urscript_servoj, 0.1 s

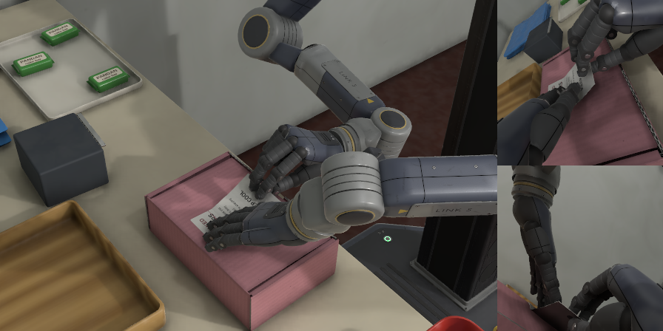R joints 14 36 -104 89 -63 -95 94, 493 11 104, 87 -16 -46, 47 0 88, 0, tips 15 42 124, 24 53 125, 6 53 125, -10 43 56, -22 42 51. L joints 38 71 -85 74 93 -64 -44, 540 109 66, -2 5 -100, -27 96 5, 31, tips 55 -104 74, 27 -144 97, 5 -156 99, -18 -145 97, -40 -123 85. Torso joints 553. Base. Camera 979 612 846, -45 -59 -67, -79 61 0
servoj([0.2389, 0.6258, -1.8100, 1.5466, -1.1083, -1.6653, 1.6465]) # right
rq_move(255) # right
set_thumb([0.015, 0.042, 0.124]) # right
set_index([0.024, 0.053, 0.125]) # right
set_middle([0.006, 0.053, 0.125]) # right
set_ring([-0.010, 0.043, 0.056]) # right
set_little([-0.022, 0.042, 0.051]) # right
servoj([0.6627, 1.2400, -1.4778, 1.2954, 1.6294, -1.1153, -0.7732]) # left
rq_move(173) # left
set_thumb([0.055, -0.104, 0.074]) # left
set_index([0.027, -0.144, 0.097]) # left
set_middle([0.005, -0.156, 0.099]) # left
set_ring([-0.018, -0.145, 0.097]) # left
set_little([-0.040, -0.123, 0.085]) # left
set_torso([0.553])
set_base([0.000, 0.000, 0.0000])

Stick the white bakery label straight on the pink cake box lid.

servoj([0.2393, 0.6259, -1.8098, 1.5483, -1.1079, -1.6650, 1.6457]) # right
set_thumb([0.015, 0.041, 0.124]) # right
set_index([0.024, 0.054, 0.125]) # right
set_middle([0.006, 0.054, 0.125]) # right
set_ring([-0.011, 0.042, 0.056]) # right
set_little([-0.021, 0.041, 0.051]) # right
servoj([0.6540, 1.2444, -1.4836, 1.2906, 1.6241, -1.1196, -0.7633]) # left
rq_move(176) # left
set_thumb([0.056, -0.104, 0.075]) # left
set_middle([0.004, -0.153, 0.103]) # left
set_ring([-0.017, -0.145, 0.098]) # left
set_base([0.000, 0.000, -0.0004])
